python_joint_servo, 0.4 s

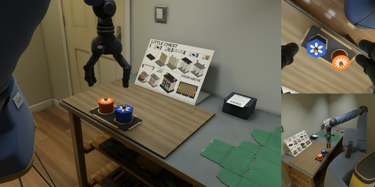R joints 150 34 -112 135 -64 43 43, 476 -102 226, 1 2 -100, -85 53 0, 109, tips 0 -66 177, 15 65 178, -15 65 178. Torso joints 430. Base. Camera 300 -876 545, 33 84 -42, 93 -36 2
arm.servo_j([2.612, 0.597, -1.949, 2.348, -1.110, 0.750, 0.756])
arm.gripper.move(0.109)
arm.move_thumb(0.000, -0.066, 0.177)
arm.move_index(0.015, 0.065, 0.178)
arm.move_middle(-0.015, 0.065, 0.178)
torso.move(0.430)
base.move(0.000, 0.000, 0.000)

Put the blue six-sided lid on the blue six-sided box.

arm.servo_j([2.627, 0.608, -1.939, 2.357, -1.120, 0.779, 0.756])
arm.gripper.move(0.110)
arm.move_thumb(0.000, -0.067, 0.177)
arm.move_middle(-0.015, 0.066, 0.178)
